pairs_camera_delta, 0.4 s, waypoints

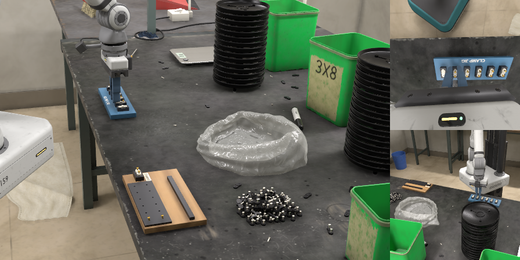R -218 -92 1578, -3 91 41, -37 -39 84, 9. Camera 1385, 3 -91 -42

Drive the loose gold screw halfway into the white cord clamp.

position x=+4 y=+3 z=-3 rotation rx=+1.6 ry=-44.6 rz=-20.4 grip=+1
